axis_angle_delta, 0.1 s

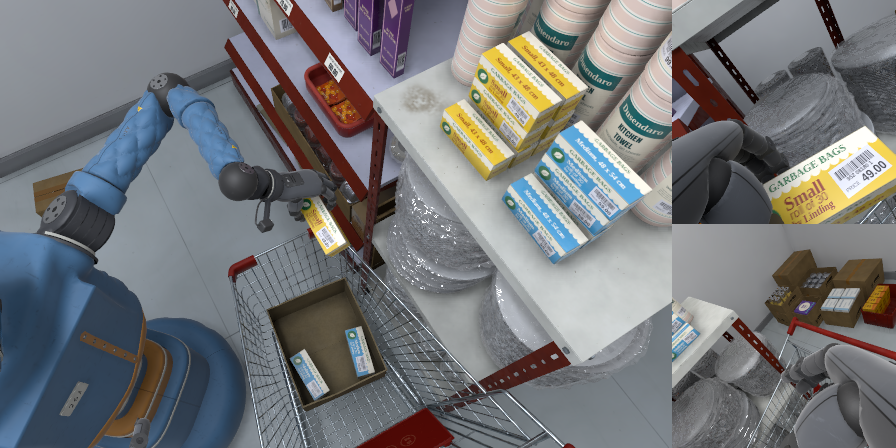R 508 -55 1325, 0 88 -48, 91 -19 -36, 96, tips 17 -13 122, 29 106 123, 6 107 125, -18 107 121. L 505 446 1000, 18 3 -98, -73 -67 -16, 48, tips 17 -10 123, 26 -74 125, 6 -75 124, -15 -75 121. Camera 690 -5 1948, -13 41 -90, 97 26 -2

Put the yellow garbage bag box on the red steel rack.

right position: 0.0 0.0 0.0; rotation: 0.53 -0.74 -0.41 0.1
left position: 0.3 1.0 3.0; rotation: 0.78 -0.59 0.22 9.0; gripper: 3.3; thumb: 0.0 -1.2 -0.1; index: -0.1 0.6 -0.1; middle: 0.0 0.4 -0.1; ring: 0.0 0.2 0.1
